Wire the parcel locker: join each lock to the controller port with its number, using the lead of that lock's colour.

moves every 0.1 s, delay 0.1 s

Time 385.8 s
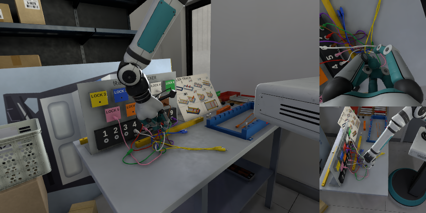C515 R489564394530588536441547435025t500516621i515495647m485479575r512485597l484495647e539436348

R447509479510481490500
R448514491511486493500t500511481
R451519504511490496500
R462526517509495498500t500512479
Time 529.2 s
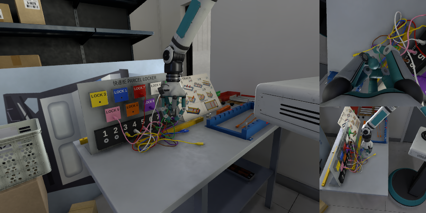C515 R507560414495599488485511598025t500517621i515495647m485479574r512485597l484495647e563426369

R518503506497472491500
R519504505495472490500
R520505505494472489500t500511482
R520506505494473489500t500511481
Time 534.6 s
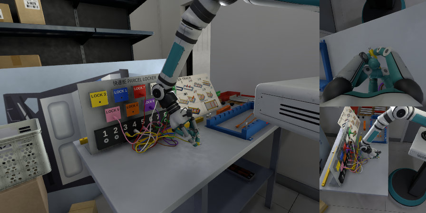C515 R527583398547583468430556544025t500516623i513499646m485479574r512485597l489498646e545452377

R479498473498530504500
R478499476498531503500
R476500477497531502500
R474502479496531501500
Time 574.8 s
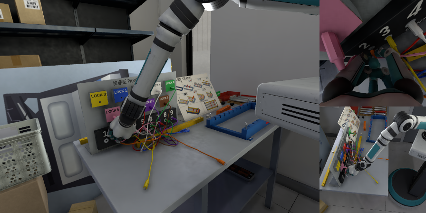C515 R443582419455570555543571444026t500517622i513504645m485479575r513486598l491499644e530459359

R501501506
R501500506
hold
hold
R503499508
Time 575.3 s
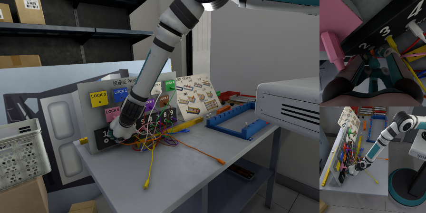C515 R443582419455570555544571445026t500517622i513504645m485479575r513486598l491498644e530459359

R504498508
hold
hold
R503501508
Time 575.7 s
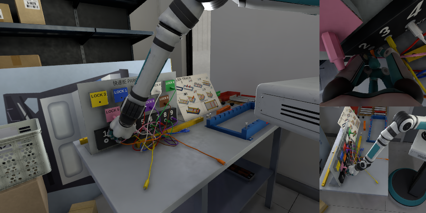C515 R443582419455570555544571445026t500517622i512504645m485479575r513486597l491498644e530459359

R503503508
hold
hold
hold
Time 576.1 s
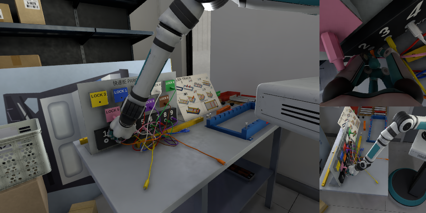C515 R443582419455570555544571445026t500517622i512504645m485479575r513486598l491498644e530459359

R503501508
R503500508
hold
hold
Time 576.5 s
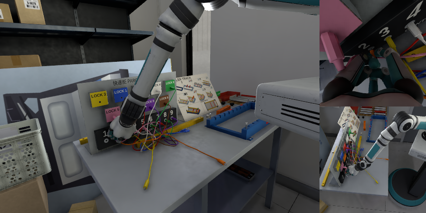C515 R443582419455570555544571445026t500517622i512503645m485479575r513486598l491498644e530459359

R503500508
R504499508
hold
hold
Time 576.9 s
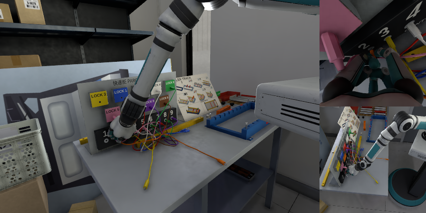C515 R444582419456570555544571445026t500517622i512503645m485479575r513486597l491498644e530459359

R503502508
R503504508
R504505508
R503504508
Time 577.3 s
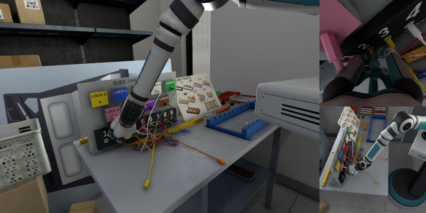C515 R444582419455570556544571445026t500517622i512503645m485479575r513486598l491499644e530459359

R503502508
R503501507
hold
hold
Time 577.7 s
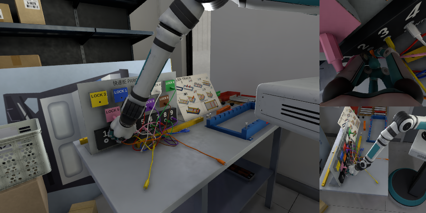C515 R444582419456570555544571445026t500517622i512503645m485479575r513486598l491499644e530459359

R503501507501501501500
R503500506504501503500
R502500505502501502500
hold
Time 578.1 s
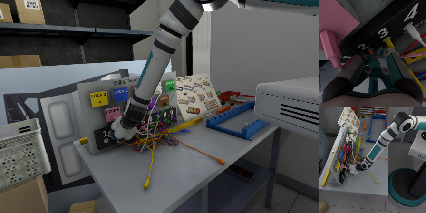C515 R444582420453566559541575449025t500517623i512502645m485479575r513486597l491500644e530459358

R501502504l514500492
R501503504
hold
R501501505i485499491l514500492
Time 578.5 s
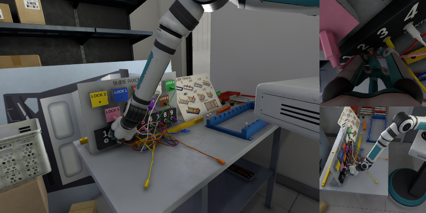C515 R444582420453566559541575448025t500517622i512502645m485479575r513486598l491500644e530460358

hold
hold
Ri508497500l492497500
hold
Ri508497500
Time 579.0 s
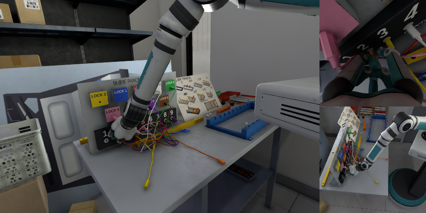C515 R444582420453566559541575448026t500517622i514501644m485479575r513486598l489499643e530460358

Rl491499500
Ri500498501l495499502
Ri497497501l498500503
Ri496497501l502500502
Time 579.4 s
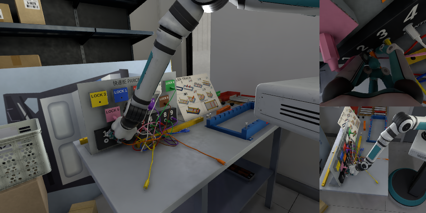C515 R444583421453566559541575448025t500517622i520498645m485479575r513486597l484495643e530460359

Ri497498501l501501502
Ri498499501l499500503
Rl498500503
hold
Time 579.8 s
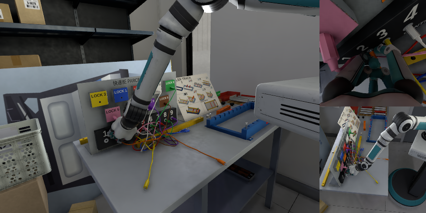C515 R444583421453566559541575448025t500517623i516495647m485479575r513486597l487494645e530460359

hold
R504501497
R508503493l495503502
R509504491498500499500l494503502
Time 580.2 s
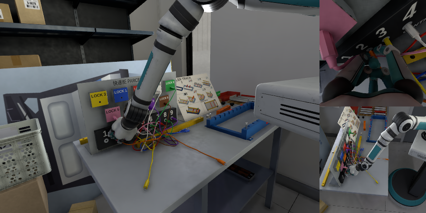C515 R445583420453566559541575448025t500517622i516495647m485479575r513486598l487494646e530460358

R508503490l493504502
R508503489499500499500l493506502
R507503490499500499500l497503501
Rl500501500
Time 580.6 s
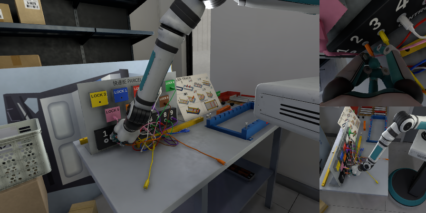C515 R448584416454567558541574447025t500517622i516495647m485479575r513486598l484495647e530458357

hold
R501499500500500500500
hold
hold
hold
